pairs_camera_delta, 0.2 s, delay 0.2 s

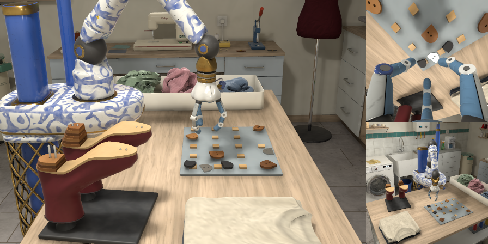R 70 13 1356, -1 93 36, 37 34 -87, 55, tips 0 -36 147, 31 18 147, -31 18 147. Base. Camera 637, -2 -93 -36

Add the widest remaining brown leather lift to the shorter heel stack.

position x=+44 y=+51 z=+59 rotation rx=+0.0 ry=+15.7 rz=+4.9 grip=+1 thumb thumb_x=+0 thumb_y=+1 thumb_z=+0 index index_x=+0 index_y=+0 index_z=+0 middle middle_x=-1 middle_y=+0 middle_z=+0
